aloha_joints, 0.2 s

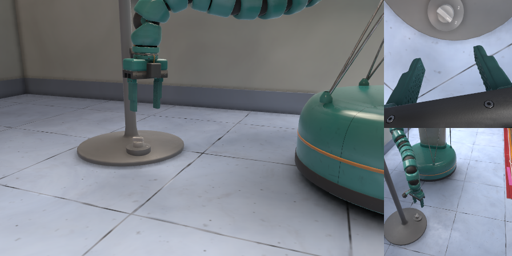R joints 0 18 -21 10 -24 -33 55, 658 125 161, 4 2 -100, -42 -91 -4, 64. Torso joints 70. Camera 211 897 334, 36 -90 -26, -93 -38 0
[0.001, 0.311, -0.362, 0.179, -0.418, -0.571, 0.962, 0.58, 0.070]

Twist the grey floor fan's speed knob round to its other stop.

[0.008, 0.315, -0.356, 0.175, -0.405, -0.566, 0.955, 0.58, 0.070]
